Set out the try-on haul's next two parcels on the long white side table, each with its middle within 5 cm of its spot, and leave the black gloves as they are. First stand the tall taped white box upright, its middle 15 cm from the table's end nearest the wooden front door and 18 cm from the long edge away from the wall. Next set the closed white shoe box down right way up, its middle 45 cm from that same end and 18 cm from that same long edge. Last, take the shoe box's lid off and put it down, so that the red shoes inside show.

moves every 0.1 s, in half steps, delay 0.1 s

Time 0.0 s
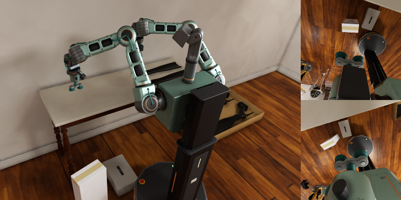C537 R496684606500600500584500555040e568628595 L414706539500600501584500555040e484625546

hold
L500512498
L500532492500498500500
L501560486
R500500500 L501584480500496500500
L501600476500496500500
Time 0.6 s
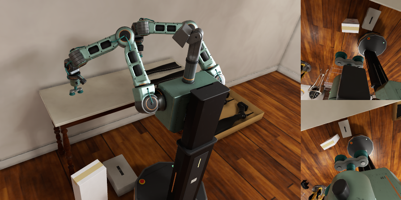C537 R496684606500600500584500555040e568628595 L414715537500600501583500556040e481628548

L501606474500496500500
L501612472498494500500
L501612472498494500500e441562521
L501610474500496502500
L501610474500496502500
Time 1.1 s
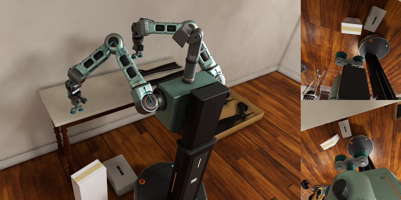C537 R496684606500600500584500555040e568628595 L414743530500600500580500560040e468641553

L501612472500494500500
L501612472498494500500
L501610472500496500500
L503610472500496502500e446586495
L503612472500494502500e450592493
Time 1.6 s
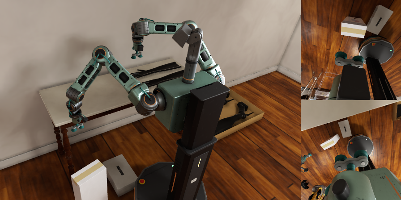C537 R496684606500600500584500555040e568628595 L414773523501600500578499563040e451659553

L501610474500494502500
L501610474500496500500
L501610474500496500500
L503610472500494502500
L503612472500494502500
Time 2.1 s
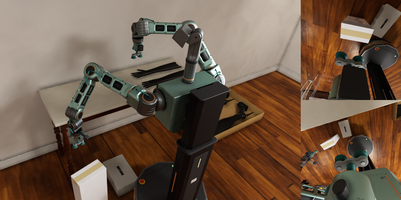C537 R496684606500600500584500555040e568628595 L414803516501600500575500566040e439684549

L501610472500496500500
L501610472500496500500e488604469
L501608474500494502500
L501600476
L501582480500496502500
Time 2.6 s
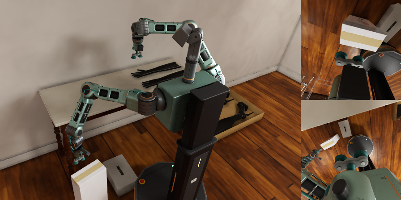C537 R496684606500600500584500555040e568627595 L414832510500600500571500570040e434710541

L501560484
L502534492
L502514496
L500502500
hold
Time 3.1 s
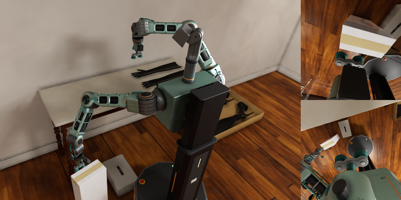C537 R496684606500600500584500555040e568627595 L414843507500600500570500571040e435723535

hold
L500510500
L500528502
L502548502
L502568504498500498500
L502578502
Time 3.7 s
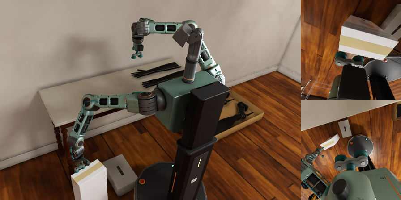C537 R496684606500600500584500555040e568627595 L414849507500600500570500571040e436728533

L502576502500500500460
L502562502
L500546500
L500532500
L500522500
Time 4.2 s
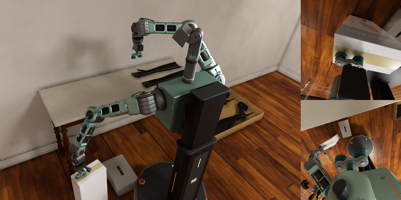C537 R496684606500600500584500555040e568627595 L414866508501600500570500571000e442744526

L502514500
L502508502
L502496504
L502482502
L500458502
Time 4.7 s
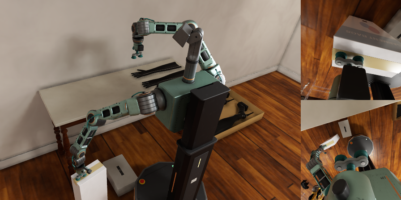C537 R496684606500600500584500555040e568627595 L414869508500600500570500571000e443747524

L500436500
L500422502
L500422500
L500436500
L500452500
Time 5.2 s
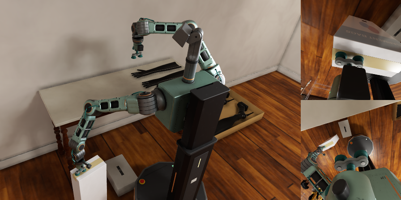C537 R496684606500600500584500555040e568627595 L414854508500600499570501571000e438733532

L500468502
hold
hold
hold
hold
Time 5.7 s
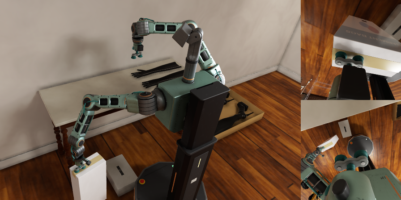C537 R496684606500600500584500555040e568627595 L414848508499600499570501571000e436727535

R502496500 L502492500504500496500
R502488500e500490498 L502482500e498488500
R502476500e500478500 L500470500e500474502
R502464500e500464502 L500458498e500460500
R502454500e500456498 L502450500e498450498
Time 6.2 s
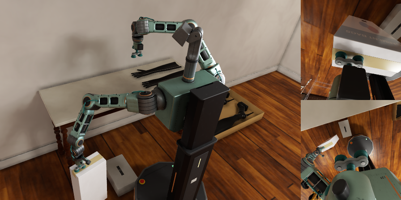C537 R496681606500600500584500555040e568625595 L414846508500600499570500571000e436725535

R502446500e500452492 L502440500e494442500
R502448500e500454492 L500442500e494442498
R502452500e500456498 L500448500e496448498
R502456500e500458500 L500452502e498452498
R502456500e500458500 L500452502e496452496
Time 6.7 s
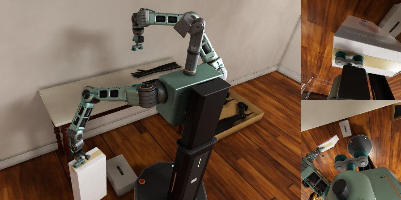C537 R496668606500600500584500555040e568614593 L414833508500600499570501571000e436713536

R502460500e500458502 L500454500e496454494
R502458500e500458502 L500452500e498452496
R502456500e500458500 L502452500e498452498
R502458500e500458500 L502452500e498452496
R502460500e500460500 L502454500e496454496
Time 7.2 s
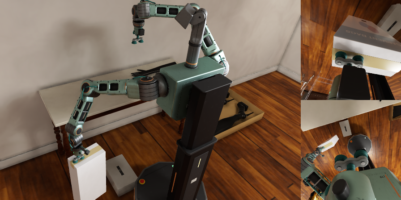C537 R496657606500600500584500555040e568603593 L414822508500600499570501571000e436701536

R502462500e500460502 L500456500e498456496
R500458500e500458500 L500454500e498452496
R502458500e500458500 L500452500e496452496
R502458500e500460500 L500454500e496454496
R502460500e500460502 L500454500e498454496
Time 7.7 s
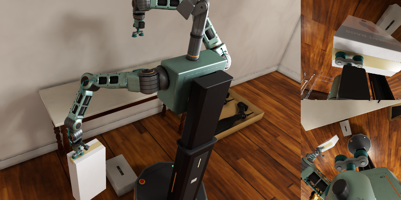C537 R496647606500600500584500555040e568592593 L414811508500600499570501571000e436691536

R502460500e500460504 L502456500e498456496
R502466500e500460508 L502460500e498458494
R502474500e501466512 L502470500e500468494
Re500482508 L502482500e500488492
Le498496494
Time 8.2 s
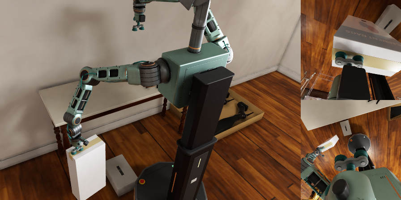C537 R496637606500600500584500555040e568582595 L414802508500600499570501571000e436682535

hold
hold
hold
L500472502504494496500
L498448506504490498500
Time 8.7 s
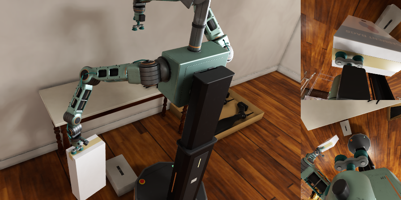C537 R496637606500600500584500555040e568581595 L414802508500600499570500571000e437682535

L497422510502486498500
L497404512502482498500
L497388514502478498500
L495382516502478500500
L495380514502478500500
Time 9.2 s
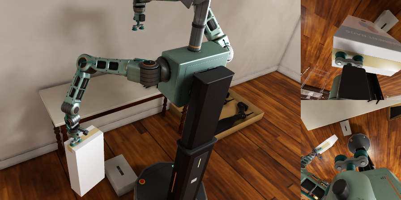C537 R496637606500600500584500555040e568581595 L413782510501600499560500580000e433662539

L495380514502478498500
L495380516504478498500
L495382516504476500500
L495382514502476500500
L495384514502478500500
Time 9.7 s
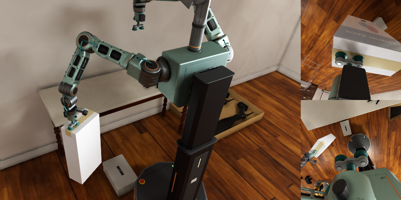C537 R496637606500600500584500555040e568581595 L412752514502600500542499591000e436633542

L495380516502478500500
L495382516504478502500
L495382514504478502500
L495384514504478500500
L493382516504478500500
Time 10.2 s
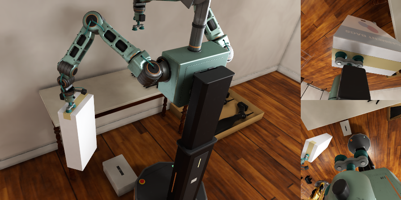C537 R496637606500600500584500555040e568581595 L410722518502600500523500597000e447607542

L493382516504478502500
L493380518504478504500
L493382520504476504500
L490386531506476502500e557446487
L482390543506476502500e553456487
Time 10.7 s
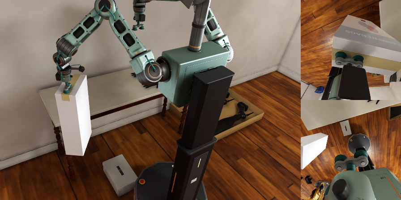C537 R496637606500600500584500555040e568581595 L409693522502600500502500600000e462588538

L475404559504474504500e543464484
L470418576504474504500e531472484
L467438590504476504500e511486489
L465458598506478502500e494500494
L461478606506480502500e480514501
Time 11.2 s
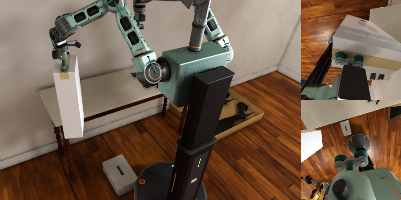C537 R496637606500600500584500555040e568581595 L403670538502600500478500598000e471581536

L459492608506482502500e472524505
L459504606504484504500e467532512
L459508608504486504500e461540516
L461510608506486502500e457550518
L461510608506486502500e455558518
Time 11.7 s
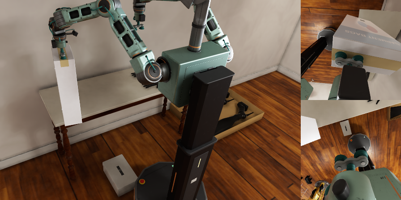C537 R496637606500600500584500555040e568581595 L393669566501600500462500592000e462589540

L459510608506486502500e455568522
L459510606506486504500e459578530
L461508602506488504500e460586534
L465508594504488504500e464598536
L474504575506490504500e470596536
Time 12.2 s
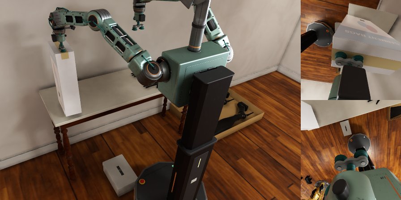C537 R496637606500600500584500555040e568581595 L383673594501600500450500587000e449610548

L483504551506494504500e477582525
L491498524e487546511
hold
L500492498502498502500
hold
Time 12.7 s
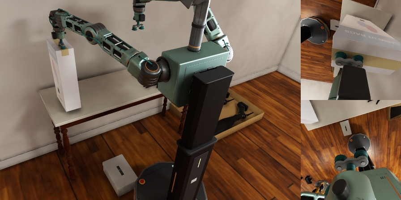C537 R496637606500600500584500555040e568581595 L379675606501600502446499584000e444628553

hold
hold
L500490502504502504500
L500498500504502506500
L502512498508502508500
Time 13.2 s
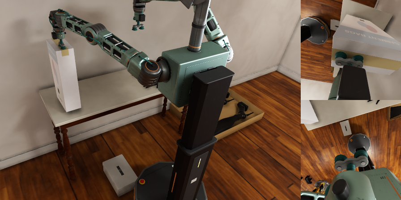C537 R496637606500600500584500555040e568581595 L379675606501600501445499584000e444628553

L502522498508500508500
L504520498
L502518498504500502500
L502514498
L500508500
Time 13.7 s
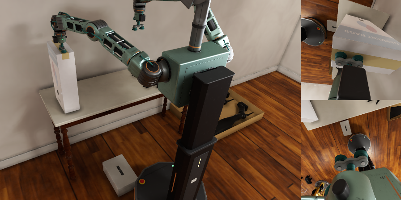C537 R496637606500600500584500555040e568581595 L379681606497600505446494584000e446623553

hold
L500506502500500502530
hold
hold
hold
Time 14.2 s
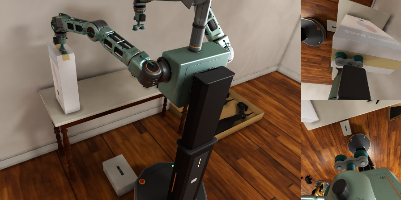C537 R496637605500600500584500555040e568581595 L380682606497600505446494584000e446623553

L498502500
hold
hold
hold
hold
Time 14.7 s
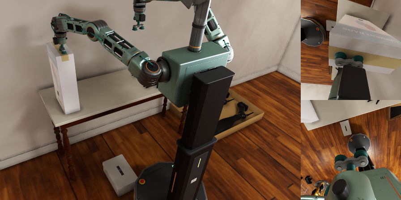C537 R496637606500600500584500555040e568581595 L379683606496600506446493584040e446623553

R516500507 L500480500
R535498516e539480524 L504460496
R558498529e560474539 L521450479498500500500
R578498536e573478548 L544454456496500498500
R592498541e581482556 L561464435494500496500
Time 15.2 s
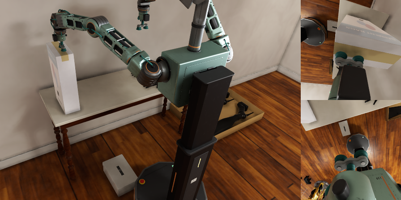C537 R504637610500600500584500555040e575578600 L381676603496600505446494584040e447617552

R596496543 L570480422494500494500
R594498545 L576506424494500494500
R592498545 L577534436
R590500545 L570562460496500496500
R593500547 L563582481
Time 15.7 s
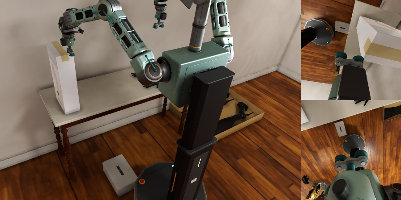C537 R529637621499600500584501555040e598574612 L399677585499600501446499584040e462594547

R593500547 L558594497e518514539
R593500547 L554600503e514524543
R586498544 L552598503
R580498538 L552598503
R559498527e548506506 L552596503
